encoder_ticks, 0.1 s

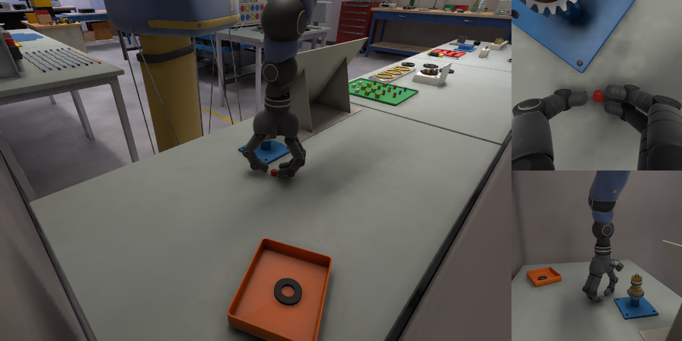R joints 102 0 137 109 42 -2 156, 582 -545 10, -1 0 -100, 98 19 -1, 25, tips 0 -25 159, 15 23 160, -15 23 160. Torso joints 845. Base. Camera 772 -1141 425, -31 77 -55, 93 38 0
3206,2049,3603,3293,2527,2024,3823,25,0,-25,159,15,23,160,-15,23,160,845,0,0,2048

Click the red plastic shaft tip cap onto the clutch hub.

3198,2051,3607,3287,2524,2017,3826,26,0,-26,158,15,21,160,-15,21,160,845,0,0,2048
